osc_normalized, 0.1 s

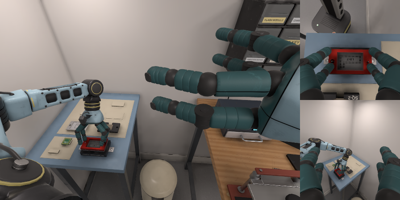R 294 83 500, 25 96 -10, 96 -25 10, 112, tips 19 -66 131, 19 66 131, -19 66 131, -19 -66 131. L 304 439 62, -46 -25 -85, -47 88 0, 70, tips 19 43 130, 19 -43 129, -19 -42 129, -19 44 129. Base. Camera 121 43 583, 65 41 -64, 53 -85 0

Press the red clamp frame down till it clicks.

[0.000, 0.000, 0.000, 0.000, 0.000, 0.000, -1.00, 0.000, 0.000, 0.000, 0.000, 0.000, 0.000, 0.000, 0.000, 0.000, 0.000, 0.000, 0.000, 0.000, 0.000, 0.000, 0.000, 0.000, 0.000, -0.26, 0.000, 0.000, 0.000, 0.000, 0.000, 0.000, 0.000, -0.010, 0.000, 0.000, -0.007, 0.001, 0.000, 0.000, 0.000]
